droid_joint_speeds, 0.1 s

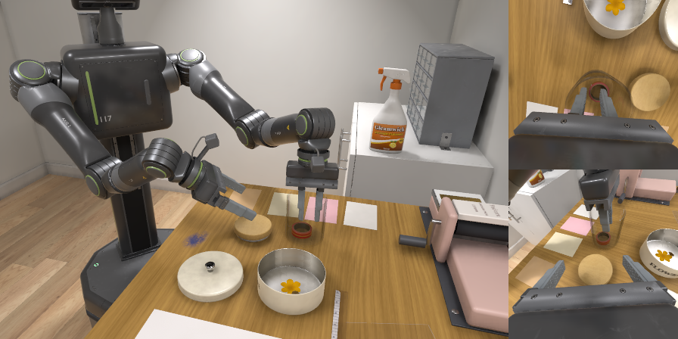R joints 50 -16 72 35 -83 136, 637 144 91, 23 77 -59, 96 -29 0, 110. L joints 63 19 50 -157 105 -34, 722 266 62, 13 -9 -99, -62 -79 0, 25. Torso joints 546. Camera 1254 -177 498, -79 44 -43, 49 87 0

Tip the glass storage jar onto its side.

[0.00, 0.00, -0.01, 0.01, 0.00, 0.00, 0.00, -0.19, 0.27, 0.84, 0.66, 0.06, 0.34, 0.51, -0.001]
